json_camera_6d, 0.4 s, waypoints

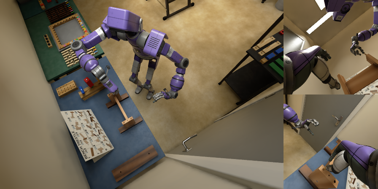R -205 -28 1176, 6 36 93, 71 64 -30, 6, tips 15 31 124, 16 61 125, 6 44 75, -10 40 66. L 104 41 1245, -85 50 -14, 8 41 91, 87, tips 15 4 124, 21 -98 125, 4 -98 125, -12 -98 122. Base. Camera 2111, -6 -36 -93
{"right": {"position": [-0.205, -0.028, 1.176], "rotation": [0.706, -0.674, 0.217, 0.706, 0.644, -0.296], "gripper": 0.006, "thumb": [0.015, 0.031, 0.124], "index": [0.016, 0.061, 0.125], "middle": [0.006, 0.044, 0.075], "ring": [-0.010, 0.040, 0.066]}, "left": {"position": [0.104, 0.041, 1.245], "rotation": [-0.512, -0.766, 0.388, 0.082, 0.405, 0.910], "gripper": 0.087, "thumb": [0.015, 0.004, 0.124], "index": [0.021, -0.098, 0.125], "middle": [0.004, -0.098, 0.125], "ring": [-0.012, -0.098, 0.122]}, "base": [0.000, 0.000, 0.000]}

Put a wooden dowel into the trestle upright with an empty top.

{"right": {"position": [-0.203, -0.020, 1.198], "rotation": [0.706, -0.674, 0.216, 0.706, 0.644, -0.296], "gripper": 0.007, "thumb": [0.015, 0.031, 0.124], "index": [0.016, 0.062, 0.125], "middle": [0.006, 0.044, 0.074], "ring": [-0.011, 0.040, 0.066]}, "left": {"position": [0.104, 0.041, 1.244], "rotation": [-0.512, -0.766, 0.388, 0.082, 0.405, 0.910], "gripper": 0.087, "thumb": [0.015, 0.005, 0.124], "index": [0.021, -0.098, 0.125], "middle": [0.004, -0.099, 0.125], "ring": [-0.012, -0.098, 0.122]}, "base": [0.000, 0.000, 0.000]}
